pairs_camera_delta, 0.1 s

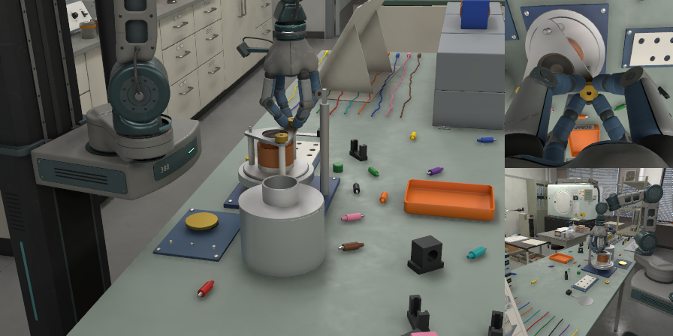R 80 -100 1314, 5 92 39, 90 -21 39, 19, tips 0 -19 156, 19 0 156, 0 19 156, -19 0 156. Base. Camera 567, -4 -92 -39

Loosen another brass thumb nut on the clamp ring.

position x=-1 y=-1 z=+0 rotation rx=-1.5 ry=-27.3 rz=-11.2 grip=-15 thumb thumb_x=+0 thumb_y=+9 thumb_z=-4 index index_x=-16 index_y=+0 index_z=-8 middle middle_x=+0 middle_y=-16 middle_z=-8 ring ring_x=+16 ring_y=+0 ring_z=-8 | base forward=+0 left=+0 turn_left=+0.0
